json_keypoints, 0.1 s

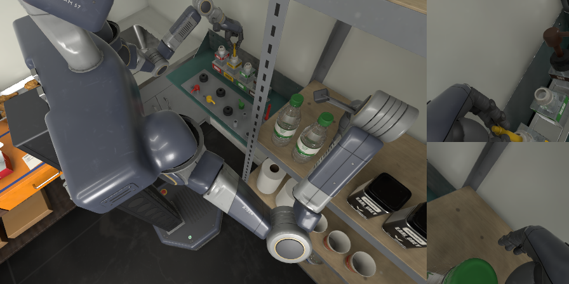R 493 -356 1230, 0 0 -100, 94 34 0, 96, tips 15 -12 123, 21 106 124, 4 106 125, -13 107 122, -28 104 102. L 594 248 1096, 5 -1 -100, -92 38 -5, 2, tips 16 -37 124, 24 -55 126, 6 -54 125, -10 -43 56, -22 -42 51. Base. Camera 59 -432 1744, 23 43 -87, 82 -57 -7
{"right": {"points": [493.7, -355.7, 1350.1, 438.6, -375.3, 1230.4, 547.8, -336.3, 1229.9], "thumb": [14.9, -12.0, 123.1], "index": [21.1, 105.6, 124.2], "middle": [3.9, 106.3, 125.3], "ring": [-12.6, 106.7, 121.6], "little": [-28.1, 104.4, 102.2]}, "left": {"points": [587.4, 249.4, 1216.1, 583.4, 252.6, 1095.7, 603.8, 244.1, 1096.8], "thumb": [16.0, -37.3, 124.1], "index": [24.3, -54.7, 125.6], "middle": [6.5, -54.2, 125.2], "ring": [-9.8, -42.7, 56.2], "little": [-21.6, -41.7, 50.8]}, "base": [0.0, 0.0, 0.000]}

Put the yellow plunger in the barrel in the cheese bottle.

{"right": {"points": [493.6, -355.6, 1350.1, 438.4, -375.2, 1230.4, 547.7, -336.4, 1229.9]}, "left": {"points": [586.5, 249.3, 1211.5, 583.7, 252.1, 1091.1, 602.1, 244.4, 1092.2], "thumb": [17.1, -48.7, 120.5], "index": [21.9, -46.9, 123.0], "middle": [6.1, -48.8, 122.7], "ring": [-10.0, -42.2, 55.9], "little": [-21.2, -41.7, 50.8]}, "base": [0.1, -0.1, 0.000]}
